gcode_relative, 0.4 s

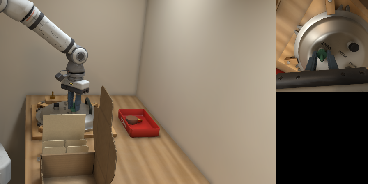R 443 -7 92, -1 -1 -100, -42 91 -1, 25. Camera -118 -1182 615, 57 76 -31, 82 -57 11

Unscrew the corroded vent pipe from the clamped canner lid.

G91 G1 X-0.3 Y-0.3 Z0.3 A0.9 B0.0 C46.1 S0.0
